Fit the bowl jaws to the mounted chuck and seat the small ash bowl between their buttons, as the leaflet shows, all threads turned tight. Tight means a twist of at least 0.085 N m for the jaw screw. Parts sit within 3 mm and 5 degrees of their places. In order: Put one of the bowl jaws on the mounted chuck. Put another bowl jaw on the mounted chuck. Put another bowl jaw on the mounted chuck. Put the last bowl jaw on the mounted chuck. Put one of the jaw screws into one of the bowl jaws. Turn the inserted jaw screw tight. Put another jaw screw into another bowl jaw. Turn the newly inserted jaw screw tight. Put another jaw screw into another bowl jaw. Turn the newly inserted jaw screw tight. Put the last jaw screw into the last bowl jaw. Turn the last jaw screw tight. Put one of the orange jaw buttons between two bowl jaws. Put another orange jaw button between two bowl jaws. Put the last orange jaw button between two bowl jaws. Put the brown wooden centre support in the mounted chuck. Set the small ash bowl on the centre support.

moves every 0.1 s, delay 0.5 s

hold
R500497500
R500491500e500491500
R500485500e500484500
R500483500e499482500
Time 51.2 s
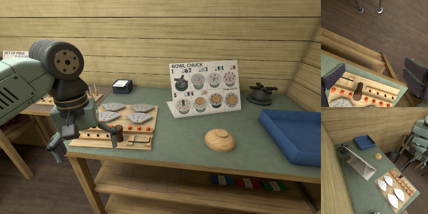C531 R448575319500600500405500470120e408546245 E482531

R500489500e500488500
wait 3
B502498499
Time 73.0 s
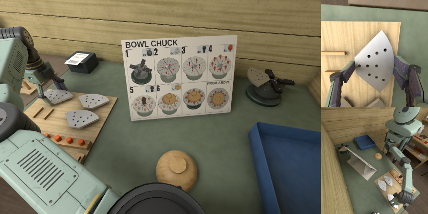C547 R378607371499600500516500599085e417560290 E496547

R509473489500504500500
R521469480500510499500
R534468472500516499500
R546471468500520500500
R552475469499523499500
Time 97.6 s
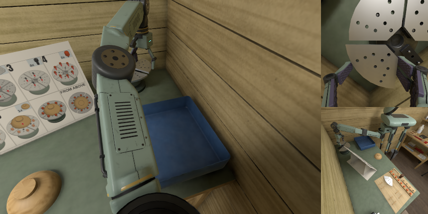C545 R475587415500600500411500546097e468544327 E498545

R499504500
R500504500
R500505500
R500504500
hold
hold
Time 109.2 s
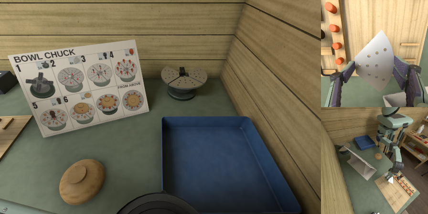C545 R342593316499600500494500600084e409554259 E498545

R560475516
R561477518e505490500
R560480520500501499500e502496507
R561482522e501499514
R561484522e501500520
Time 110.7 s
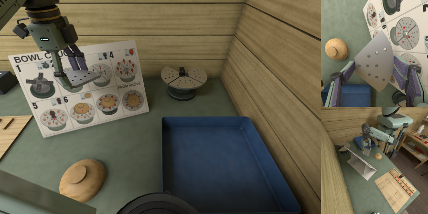C545 R435557345499600499496501600084e416536264 E498545

R557502534
R555505534501501500500e534500542
R555507536
R553510537
R551513539
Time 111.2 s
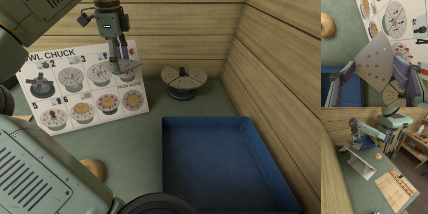C545 R466555361500600499497501600084e428529284 E498545

R549517540
R546522541501501500500
R542526541
R536530541
R530534540
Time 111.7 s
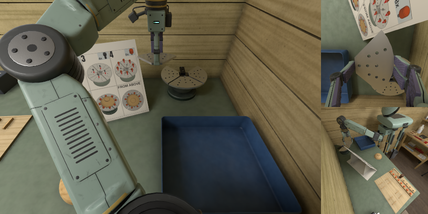C545 R496559380500600499498501600084e448528307 E498545

R520535534
R511532527
R504524519
R501518513
R498510507
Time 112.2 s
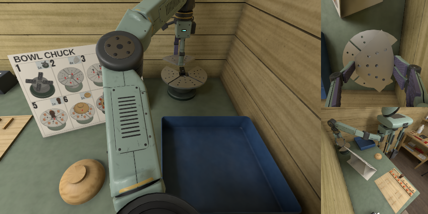C545 R519572402500600499499501600084e475536326 E498545

R499503502
hold
hold
hold
R500500502
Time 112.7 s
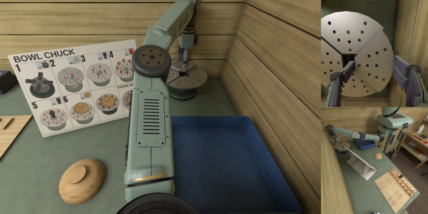C545 R524586413500600500499500600084e490546332 E498545

R500500504
R500501504
R500501504
R500502503
R500504501
R499506500
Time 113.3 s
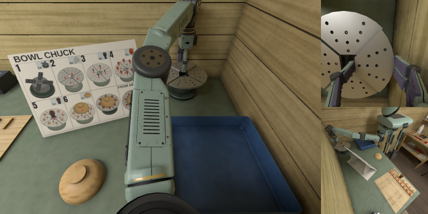C545 R524586414500600500499500600084e491547332 E498545

R500506500
R500504500
hold
hold
R500500500
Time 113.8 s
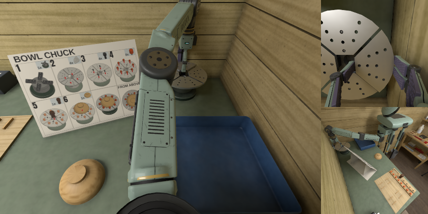C545 R524587415500600500499500600084e494548333 E498545

hold
hold
hold
R500500500500500500510
R500500500500500500505
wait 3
R501493500
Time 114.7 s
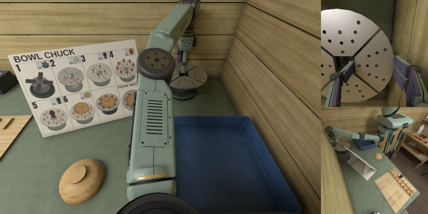C545 R523589415500600500499500600084e493548333 E498545

R501485498
R498484488
R494488476
R485489464500502499500
R476488455499503499500
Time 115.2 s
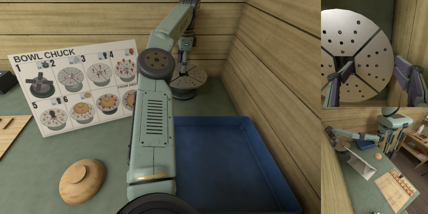C545 R523588415500600500499500600089e493548333 E498545

R467488449499504499500
R462489448499505500500
R457489448498505500500
R456490451498505499500
R454491452498506499500
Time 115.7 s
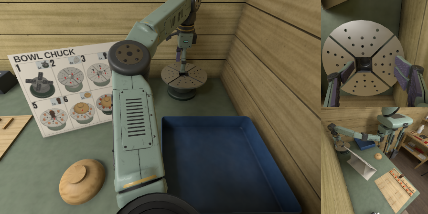C545 R519581404500600501501499600089e478542329 E498545

R452492453498506500500
R452492455499506500500e460503456
R449493454499506500500
R449493455498507500500
R450494457498507500500
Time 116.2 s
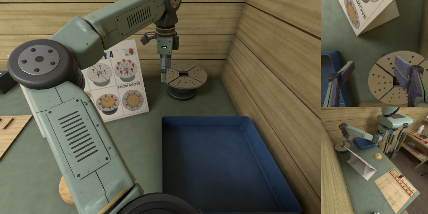C545 R498576376500600501510499600089e445535310 E498545

R449495457499506500500
R447495457499506500500
R447495458499507500500e484507446
R446497458499507501500e489504444
R447498459499507501500e496498442
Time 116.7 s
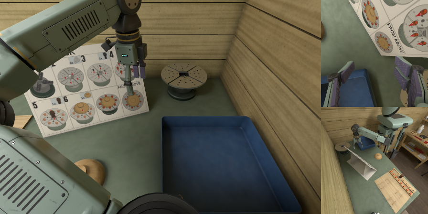C545 R472571353500600501522499598089e423536284 E498545

R449499461499506500500e501498446
R454501465499505500500e505495452
R460503471499505500500e505498462
R470505478499504501500
R479508486499503501500
